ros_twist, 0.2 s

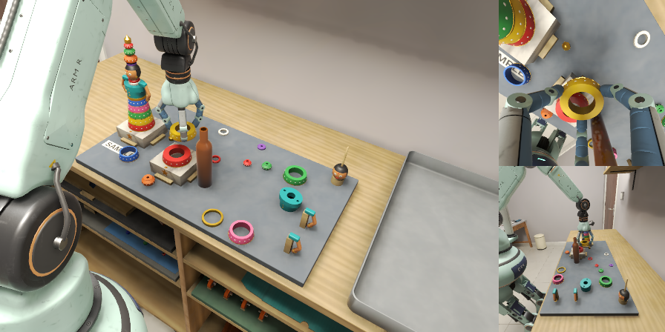R 478 166 116, 2 0 -100, 23 -97 0, 61, tips 0 -39 146, 33 19 146, -33 19 146. Base. Camera -107 -354 678, 66 35 -67, 52 -85 7

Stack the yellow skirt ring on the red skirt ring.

twist: {linear: {x: -0.137, y: -0.055, z: -0.029}, angular: {x: 0.02, y: 0.01, z: -0.06}}
gripper: {position: 0.046}
thumb: {thumb_x: 0.000, thumb_y: 0.000, thumb_z: 0.000}
index: {index_x: 0.000, index_y: 0.000, index_z: 0.000}
middle: {middle_x: 0.000, middle_y: 0.000, middle_z: 0.000}
cmd_vel: {linear: {x: 0.000, y: 0.000}, angular: {z: 0.00}}
